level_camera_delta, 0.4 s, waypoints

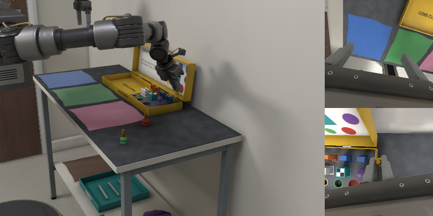R 70 521 1575, 36 87 35, 70 0 -71, 13. L -394 343 2039, 0 100 0, 53 0 -85, 110. Base. Camera 1436, 1 36 93, 100 -2 0

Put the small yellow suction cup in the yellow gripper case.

R369499592501493500496 L500500500 B500500500
